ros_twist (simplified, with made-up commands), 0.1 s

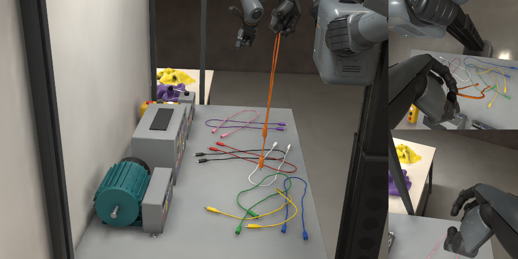R 408 -473 323, 36 5 -93, -28 -94 -16, 10, tips 17 28 108, 26 65 109, 6 44 75, -13 40 67. L 297 328 563, 37 24 -90, 57 70 43, 0, tips 17 -39 106, 24 -48 108, 6 -45 63, -14 -43 56. Base. Camera 388 1640 847, 9 -91 -40, -99 -11 1

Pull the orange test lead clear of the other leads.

right_twist: {linear: {x: 0.000, y: 0.000, z: 0.000}, angular: {x: 0.00, y: 0.00, z: 0.00}}
right_gripper: {position: 0.010}
right_thumb: {thumb_x: 0.000, thumb_y: 0.000, thumb_z: 0.000}
right_index: {index_x: 0.000, index_y: 0.000, index_z: 0.000}
right_middle: {middle_x: 0.000, middle_y: 0.000, middle_z: 0.000}
right_ring: {ring_x: 0.000, ring_y: 0.000, ring_z: 0.000}
left_twist: {linear: {x: 0.000, y: 0.000, z: 0.000}, angular: {x: 0.00, y: 0.00, z: 0.00}}
left_gripper: {position: 0.001}
left_thumb: {thumb_x: 0.000, thumb_y: 0.000, thumb_z: 0.000}
left_index: {index_x: 0.000, index_y: 0.000, index_z: 0.000}
left_middle: {middle_x: 0.000, middle_y: 0.000, middle_z: 0.000}
left_ring: {ring_x: 0.000, ring_y: 0.000, ring_z: 0.000}
cmd_vel: {linear: {x: 0.000, y: 0.000}, angular: {z: 0.00}}
